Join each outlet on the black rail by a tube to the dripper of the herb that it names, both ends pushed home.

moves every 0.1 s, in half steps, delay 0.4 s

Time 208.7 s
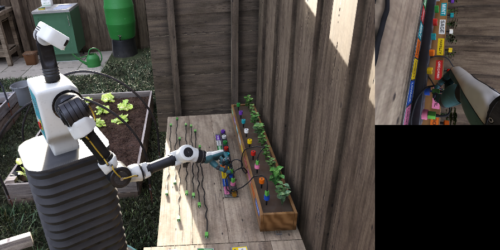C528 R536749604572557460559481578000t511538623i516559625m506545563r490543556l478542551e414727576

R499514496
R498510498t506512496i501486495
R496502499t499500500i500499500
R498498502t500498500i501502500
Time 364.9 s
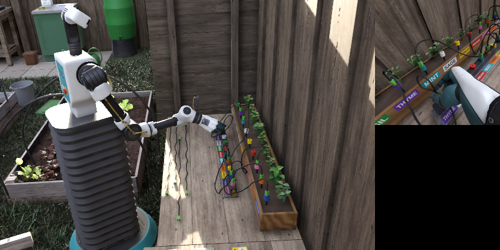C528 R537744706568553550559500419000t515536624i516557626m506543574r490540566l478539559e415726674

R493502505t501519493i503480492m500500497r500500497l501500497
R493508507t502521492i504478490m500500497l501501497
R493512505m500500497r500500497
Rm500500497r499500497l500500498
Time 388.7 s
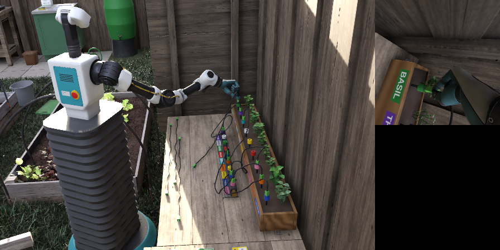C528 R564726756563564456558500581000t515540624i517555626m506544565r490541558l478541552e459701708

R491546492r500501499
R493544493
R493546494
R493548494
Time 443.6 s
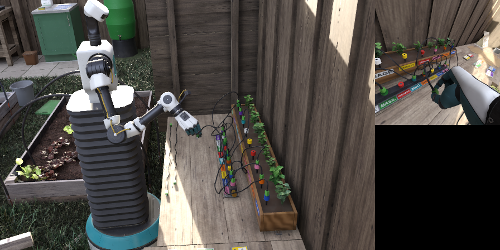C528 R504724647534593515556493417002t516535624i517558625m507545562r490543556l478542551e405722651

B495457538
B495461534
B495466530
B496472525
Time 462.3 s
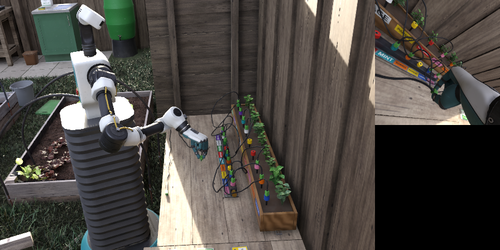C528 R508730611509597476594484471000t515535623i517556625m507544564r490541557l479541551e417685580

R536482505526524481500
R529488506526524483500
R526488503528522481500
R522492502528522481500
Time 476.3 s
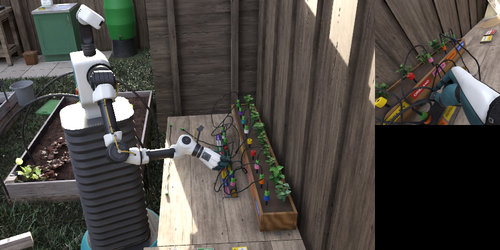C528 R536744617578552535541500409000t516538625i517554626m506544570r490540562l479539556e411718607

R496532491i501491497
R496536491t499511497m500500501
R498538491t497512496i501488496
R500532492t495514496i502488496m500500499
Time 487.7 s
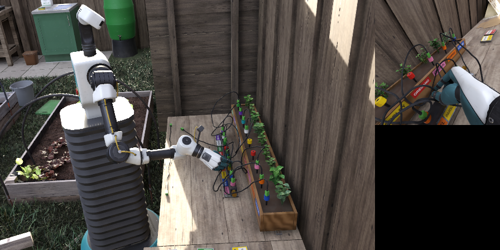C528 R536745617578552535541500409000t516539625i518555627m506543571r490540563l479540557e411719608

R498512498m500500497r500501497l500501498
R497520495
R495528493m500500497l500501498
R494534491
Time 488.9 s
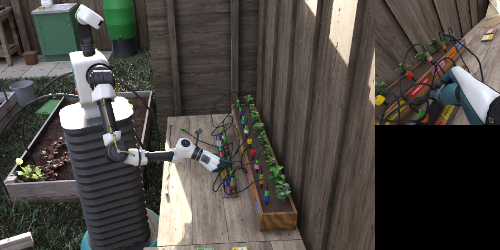C528 R536747616579550536542499409000t521539625i519555627m506545563r490542556l478542551e410719608

R496544489
R496546489
hold
R498548489
hold
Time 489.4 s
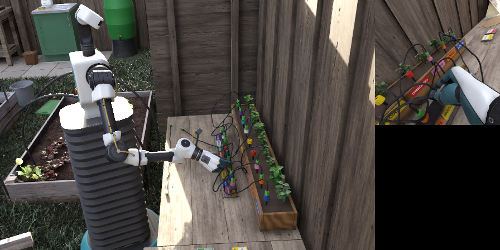C528 R536747616579550536543498410000t521539625i519555627m506545563r490542556l478542550e410719608

hold
hold
hold
R498546489
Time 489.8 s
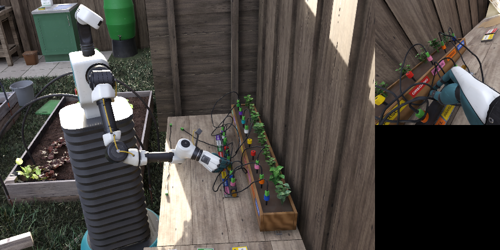C528 R536747616579550536543498410000t521539625i519555627m506545563r490542556l478542550e410719608

hold
R498546491
R498544491
hold
R500544492
hold
hold
hold
hold
R500546492
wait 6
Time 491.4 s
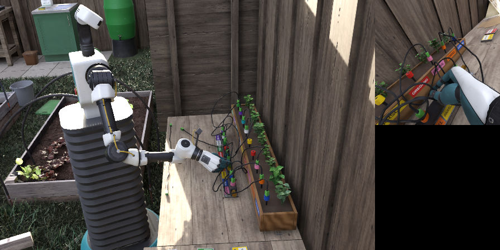C528 R536747616579550536542498409000t521540625i519555627m506545563r490542556l478542550e411719608

hold
hold
R499546494
hold
hold
hold
R501546494
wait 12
R501544494
hold
hold
R503544496
hold
hold
hold
hold
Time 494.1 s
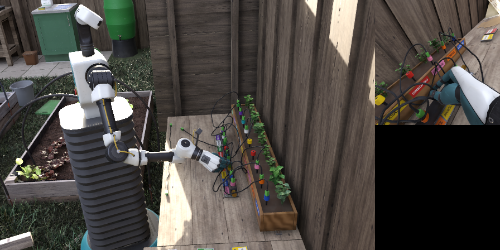C528 R536747616579550536542498409000t521540625i519555627m506545563r490542556l478542550e411719609

hold
R501544494
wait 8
R505528497
R508512502
R509498506
R510486510
R507486507
R505488507
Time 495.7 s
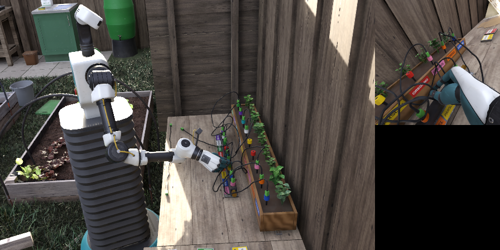C528 R536747617579551535542498409000t521539625i519555627m506545563r490542556l478542550e411719609

hold
hold
hold
R501492504
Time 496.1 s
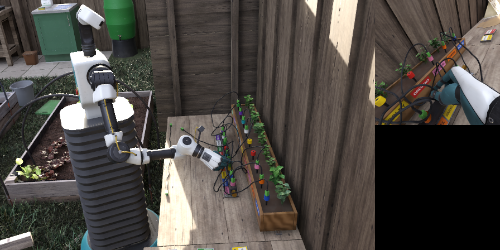C528 R537745617577553535541500409000t517540625i518555627m506545563r490542556l478542550e411719609

R501488504
R501486504
R501486504
R501486504r500501500
R501486504
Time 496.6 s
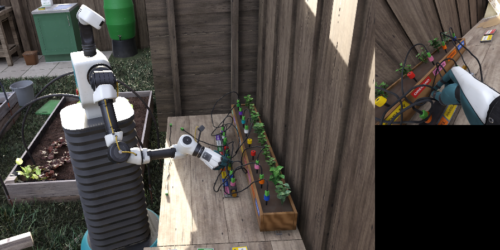C528 R537745617577553535541500409000t516540625i518556627m506545563r490542556l478542550e411719609

hold
R501486504
hold
hold
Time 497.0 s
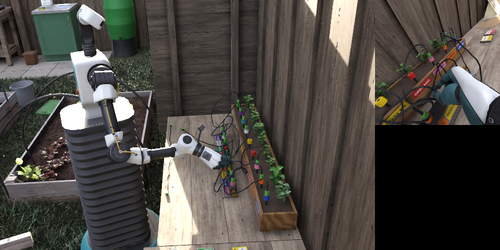C528 R537744617577553535541500409000t516541624i517555627m506545563r490543556l478542550e411719608

R501490504t501518493i503479491m500500501r500500501l500499501
R499494504t500506497i501491496m500499505r500499502l501498504
R498494502t500493499i500504498m500497506r500499505l501498507
R494492499t500488500i499509499m500497507r500498505l501499504
R481490494500502500500t501488500i499510499m500500506
R462490486500504502500t501490501i499507500r500500502l500500502
R443476478500508500500t501493500i500502500m500500502r500500502
R430462473500512500500t500498500m500500502r500500502
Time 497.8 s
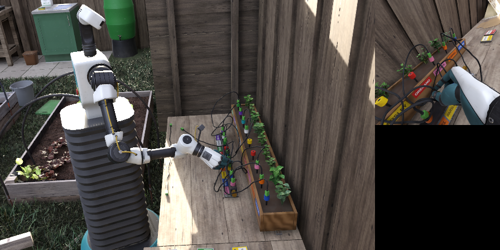C528 R537744618577553535541500409000t514538624i516557625m506543568r490542560l478540556e411719608

R428442481500514500500t500502500r500500502l500500501
R438426495498512500500r500500502
R452428523498500502500l501500501
R466440546495486503500r500499501
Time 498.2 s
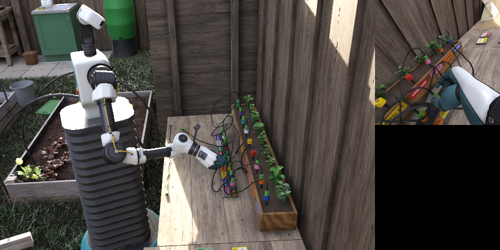C528 R529740614579553532537500407013t515526624i515565625m506543573r490541563l478540558e404711597

R479462551495482503500r500499501l501499501
R491480541496484501500
R497494524498490502500
hold
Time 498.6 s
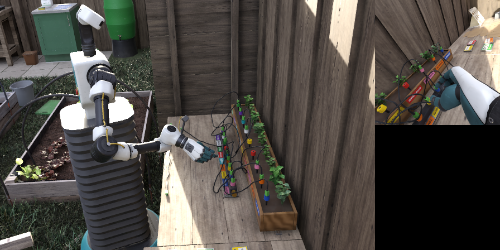C528 R517727614580553529534499406011t516528624i516565625m506543575r490541565l479540559e404691581

hold
hold
hold
hold
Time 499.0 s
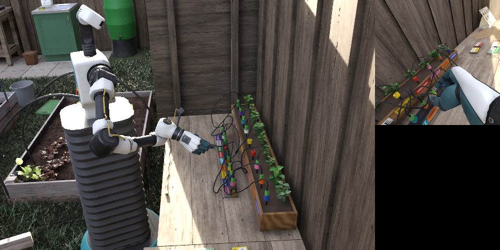C528 R514724621576555534543497410011t516528624i516565625m506543575r490540566l479539560e406686578

R503498505
hold
R503500505
hold
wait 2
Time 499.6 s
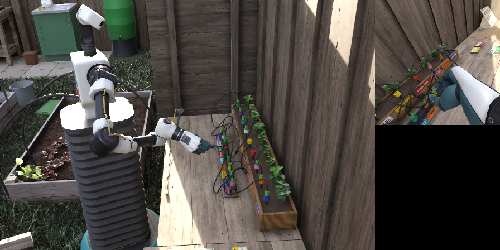C528 R514724621576555535543497410011t516528624i516565625m506543575r490540566l479539560e406688579

B496501505
B486506520
B472511537
B462515550
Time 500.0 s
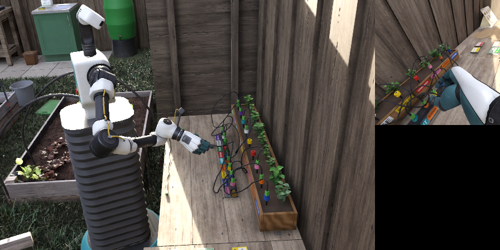C528 R515724621576555535543497410011t516528624i516565625m506543575r490540566l479539560e405689579

B460516551
B467513542
B482507523
hold
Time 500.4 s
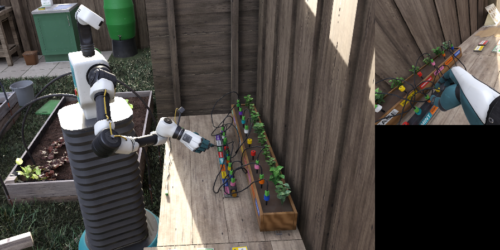C528 R513725631573556540549498413011t516528624i516565625m506543575r490540566l479539560e405689582

hold
hold
hold
hold
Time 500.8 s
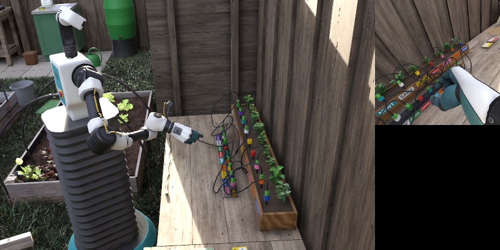C528 R502723645569555547558497419011t516528624i516565625m506543575r490540566l479539560e404690586

hold
hold
hold
hold
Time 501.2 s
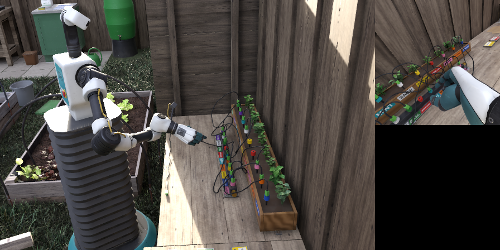C528 R506724645569555547558497419011t516528624i516565625m506543575r490540566l479539560e405689585

hold
R498500518498492500500
R495504532496484501500
R492508549496474501500
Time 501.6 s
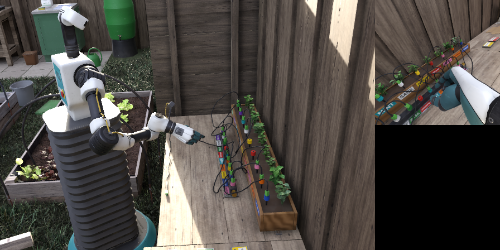C528 R505724645569555547558497419011t516528624i516565625m506543575r490540566l479539560e404689585

R491510562494466501500
R490512567491462502500
R492514570491462502500
R491514572493462503500
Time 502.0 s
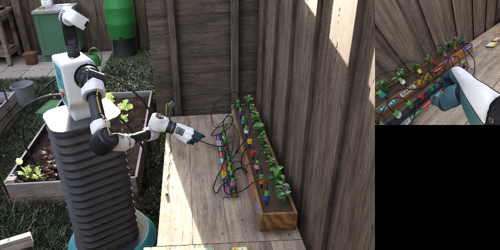C528 R504725648565556551564496423011t516528624i516565625m506543575r490540566l479539560e402694587

R491514572493460503500
R489512571491460502500
R490512569491460502500
R491512572491460502500
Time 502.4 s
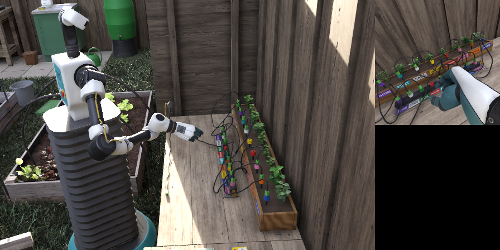C528 R502728662549560563581494442011t516528624i516565625m506543575r490540566l479539560e397705595

R492512570491460502500
R491512572491460502500
R489512571489462502500
R489512571490462500500
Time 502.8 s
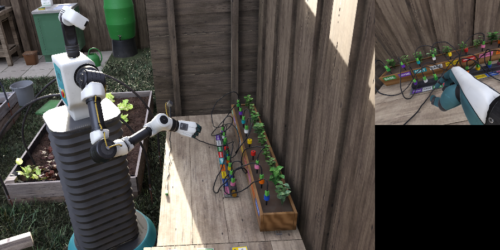C528 R499731676530564571594493467011t516528624i516565625m506543575r490540566l479539560e397714605

R489514571491460502500
R491514572491460502500
R491512572491460502500
R491512572491462502500
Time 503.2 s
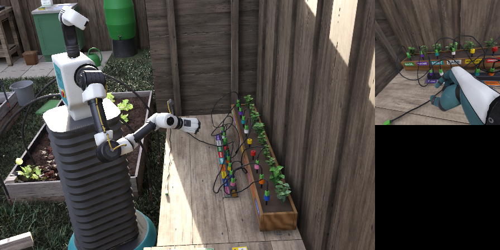C528 R496734690509569572600493493011t516528624i516565625m506543575r490540566l479539560e400722617

R489512571491460502500
R489512573492460500500
R489516571492462500500
R485534571494468501500
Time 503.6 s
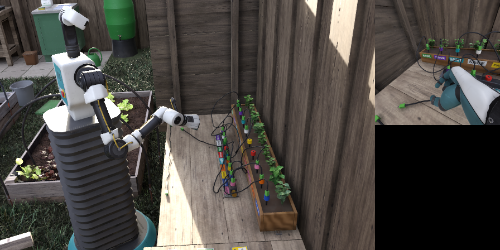C528 R493738705488572568598495521011t516528624i516565625m506543575r490540566l479539560e407726631

R483554564493472503500
R482560545496484501500
R488548526498494500500
R492528509
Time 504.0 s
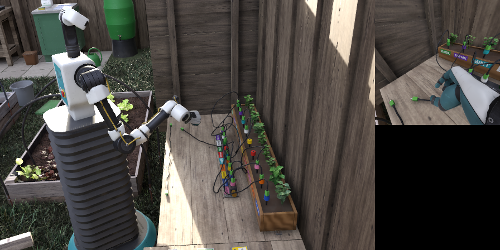C528 R491742719470576558588498547011t516528624i516565625m506543575r490540566l479539560e413727648

hold
hold
R498496502
hold
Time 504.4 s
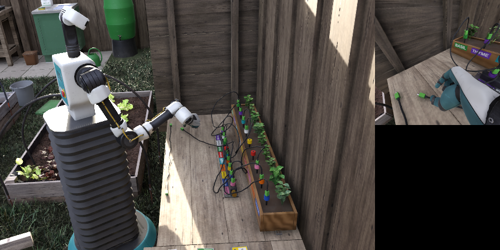C528 R488753727464577553583500556011t516528624i516565625m506543575r490540566l479539560e412728656

R492500509
R484506517
R475516532500498500500
R466522544
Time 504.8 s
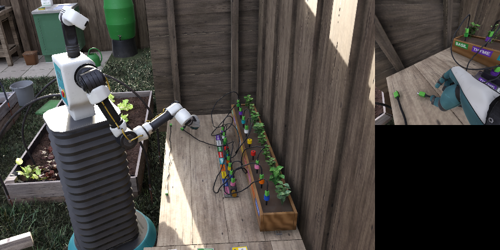C528 R488753727464577553583500556011t516528624i516565625m506543575r490540566l479539560e412728656

R467526542
R476528528
R485522511
R488510500
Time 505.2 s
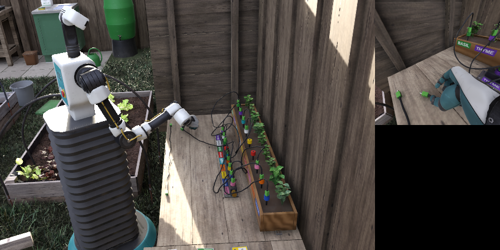C528 R484756731464577553583500556011t516528624i516565625m506543575r490540566l479539560e408729662

R487504495
R487502493
R491500496
hold
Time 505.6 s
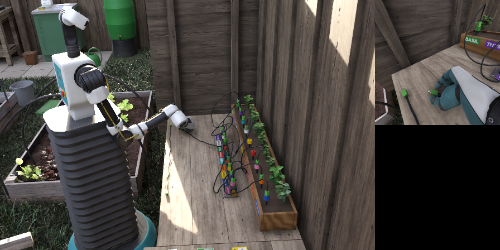C528 R480761736464577553583500556011t516528624i516565625m506543575r490540566l479539560e404730665

hold
hold
hold
R498498500
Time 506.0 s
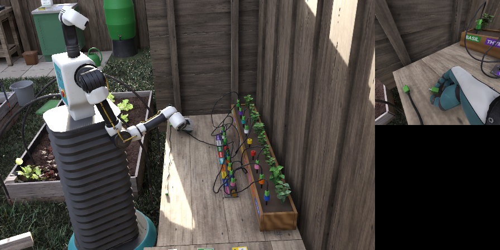C528 R478762735464577553583500556011t516528624i516565625m506543575r490540566l479539560e402731664

R494498499
hold
R496496499
hold
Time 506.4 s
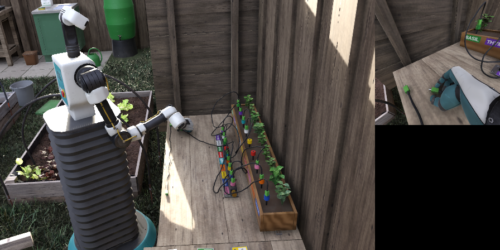C528 R478762735464577553583500556011t516528624i516565625m506543575r490540566l479539560e402731664

hold
hold
R498498502t500504500i500497500
hold
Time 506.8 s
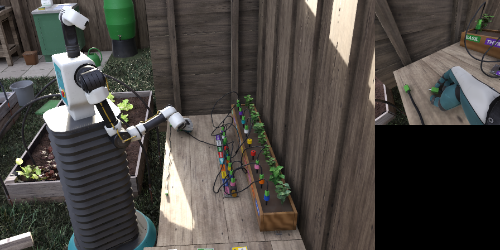C528 R478762735464577553583500556011t516528624i516565625m506543575r490540566l479539560e402731663

Rt500504500i500496500
R498498502t499504500i500496500
Ri500496500
Rt499504500i500496500
Rt500500499i500499500
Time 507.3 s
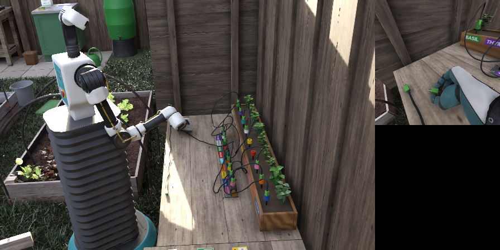C528 R478762735464577553583500556006t516532624i516563625m506543575r490540566l479539560e402731663

Rt501509497i501491497m500500498r500500499l500501499
Rt502519493i503481492m500500497r500500497l500500497
Rt503527489i505474488m500500497
Rm500500497r500500497l501500497
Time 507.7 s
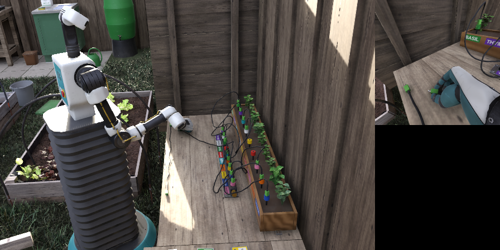C528 R478762735464577553583500556002t515534624i515560626m506543575r490540566l479539560e402731663

Rm500500497r500500497
Ri505475488m500500497r500500497l501501498
Rm500500497r500500497l500501498
hold
Rm500500497r500501497l500500498
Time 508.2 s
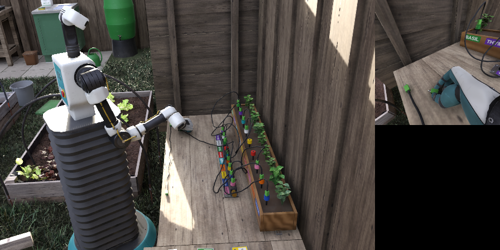C528 R478762735464577553583500556000t515537624i516558625m507544570r490540562l479539556e402731663

R498488500
R500466500m500500497r500501498l500501498
R504438491
R513412478498500498500
R525404460493498493500m500501498r500501499l500501499
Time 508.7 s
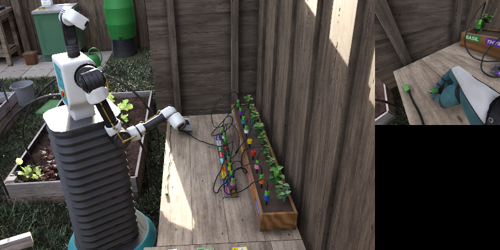C528 R478761735464577553583500556000t515537624i516558625m507544566r490541558l479540553e402731663

R540410445486496487500
R551424433479494481500
R556436428476492477500r499502499
R561440425475492472500
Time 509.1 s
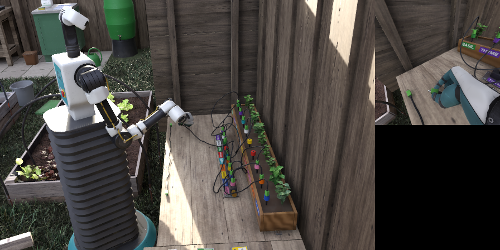C528 R481747730465578552582499557000t515537624i516558625m507544564r490541557l478541551e406730660

R561442425473492472500
R561444423473492472500
R561446423471492472500
R561452421471492472500
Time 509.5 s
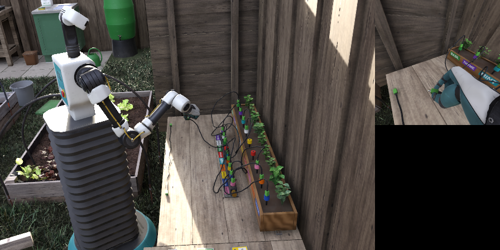C528 R493733715477590537579496561000t515537624i516558625m507545563r490543556l478542551e419725651

R561456421471492472500
R563462421471492472500
R563468421471492472500
R561472421471492472500
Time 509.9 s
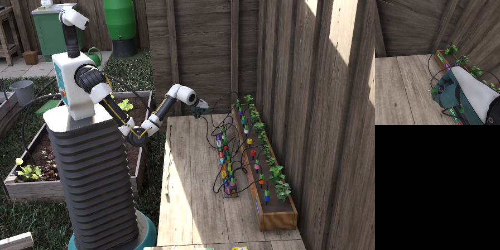C528 R506723698494598518574493566000t515537624i516558625m507545563r490543556l478542551e430717642

R562478419471492472500
R562484419472492470500
R562490419474492470500
R562492419474492470500
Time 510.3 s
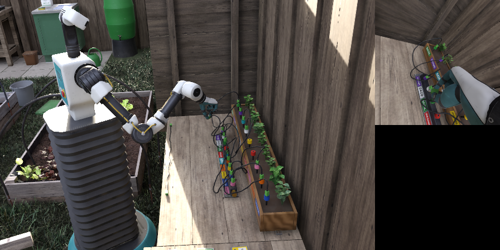C528 R521717681513599498569492572000t515537624i516558625m507545563r490543556l478542551e436710634

R564492419472494470500
R569498424473494472500
R579506435476494477500
R590514451481496482500
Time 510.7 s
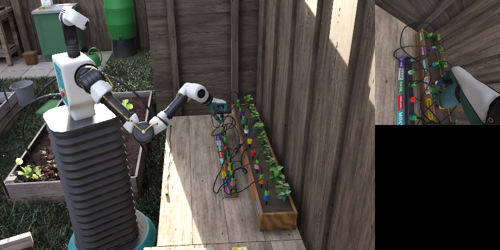C528 R535715663533592481563493577000t515537624i516558625m507545563r490543556l478542551e438706627

R593524474490498490500
R585534495
R555540503
R524538505500500498500
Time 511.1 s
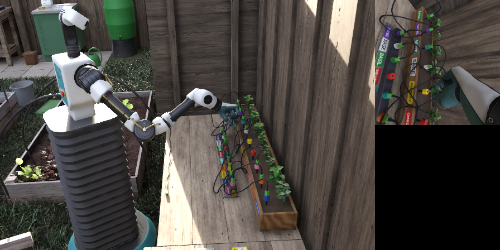C528 R552716649549582469559496581000t515537624i516558625m507545563r490543556l478542551e442702629

R504522503
hold
R495498503
hold
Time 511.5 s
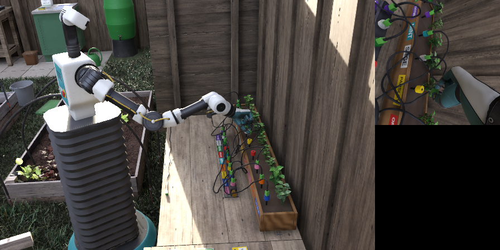C528 R565725648550580467558497581000t515537624i516558625m507545563r490543556l478542551e450698640

hold
hold
hold
R496494501
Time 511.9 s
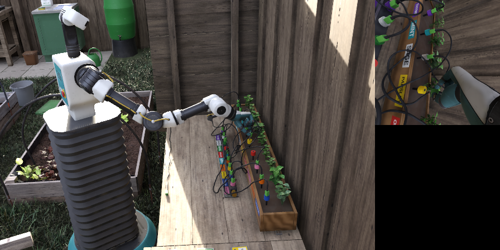C528 R565726648550580468558496581000t515537624i516558625m507545563r490543556l478542551e450698641

hold
R496494501t504525489
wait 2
R496502499501500494500
R496508499502500490500
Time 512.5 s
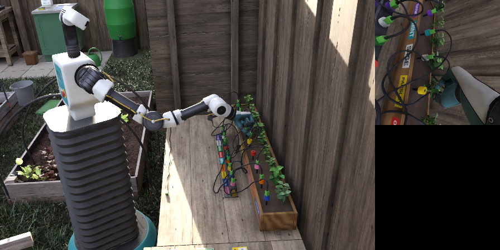C528 R565726648550580468558496581000t515537624i516558625m507545563r490543556l478542551e449698641

R494510499
R496506499501500496500
R496508499503500496500
R496510501505498495500
